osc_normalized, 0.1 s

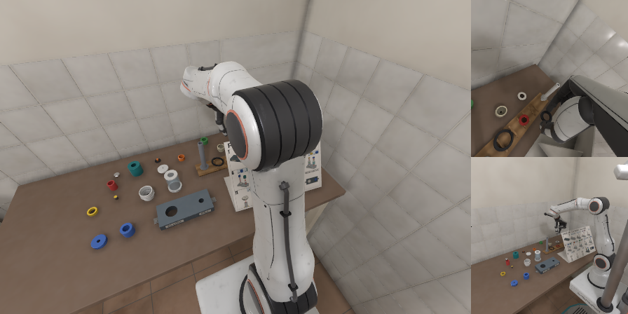R 637 -120 225, 1 -2 -100, 24 -97 2, 13, tips 21 42 176, 22 90 178, 9 62 97, -14 59 86, -31 57 78. Base. Camera 16 124 737, 64 -28 -71, -40 -92 0

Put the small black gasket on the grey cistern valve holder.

[-0.056, 0.152, 0.059, 0.009, -0.006, 0.022, 0.86, 0.000, 0.000, 0.000, 0.000, 0.000, 0.000, 0.000, 0.000, 0.000, 0.000, 0.000, 0.000, 0.000, 0.000, 0.000, 0.000, 0.000, 0.000]
